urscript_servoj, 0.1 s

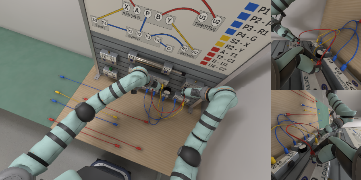R joints 78 28 16 62 99 -132 -46, 687 -243 240, 56 2 -83, -12 99 -5, 2, tips 13 29 104, 13 50 106, 6 38 53. L joints 89 11 -27 55 75 -83 -31, 687 -72 195, 54 7 -84, -4 100 5, 3, tips 12 -29 104, 13 -51 105, 5 -37 53. Torso joints 182. Base. Camera 265 -37 809, 50 8 -86, 33 -94 11
servoj([1.3651, 0.4878, 0.2837, 1.0841, 1.7261, -2.3035, -0.8071]) # right
rq_move(248) # right
set_thumb([0.013, 0.029, 0.104]) # right
set_index([0.013, 0.050, 0.106]) # right
set_middle([0.006, 0.038, 0.053]) # right
servoj([1.5545, 0.1903, -0.4786, 0.9585, 1.3155, -1.4502, -0.5427]) # left
rq_move(247) # left
set_thumb([0.012, -0.029, 0.104]) # left
set_index([0.013, -0.051, 0.105]) # left
set_middle([0.005, -0.037, 0.053]) # left
set_torso([0.182])
set_base([0.000, 0.000, 0.0000])

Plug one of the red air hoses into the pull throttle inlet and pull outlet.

servoj([1.3763, 0.4862, 0.2853, 1.0589, 1.7043, -2.2851, -0.8306]) # right
rq_move(255) # right
set_thumb([0.013, 0.038, 0.101]) # right
set_index([0.014, 0.041, 0.103]) # right
servoj([1.5688, 0.1839, -0.4743, 0.9186, 1.3150, -1.4325, -0.5714]) # left
rq_move(255) # left
set_thumb([0.013, -0.036, 0.102]) # left
set_index([0.014, -0.043, 0.103]) # left
